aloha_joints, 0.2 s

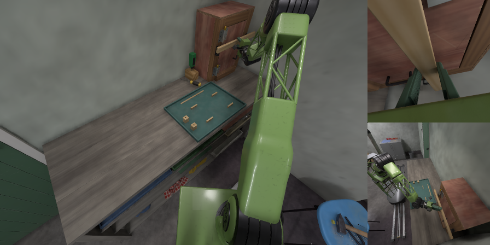R joints 12 53 86 149 53 -71, 1194 -131 310, 98 22 -1, 0 1 100, 35. Torso joints 730. Base. Camera 15 199 785, 62 4 -78, 6 -100 0
[0.203, 0.927, 1.498, 2.598, 0.924, -1.233, 0.34, 0.730, 0.000, 0.000, 0.000]

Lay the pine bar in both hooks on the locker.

[0.191, 0.936, 1.475, 2.608, 0.909, -1.224, 0.00, 0.730, 0.000, 0.000, 0.000]
